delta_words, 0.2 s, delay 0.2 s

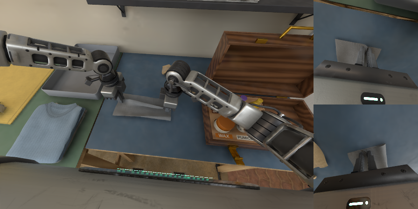R 50 471 278, -7 100 1, -18 0 -98, 12. L -168 471 325, 7 100 -1, 17 0 99, 8. Base. Head 5 58. Camera 486, 0 85 53, 100 0 0

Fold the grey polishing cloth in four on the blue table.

R right 1 down 4 away 5 tipaway 0 open 1 L down 3 away 4 tipaway 0 open 6 B500500500
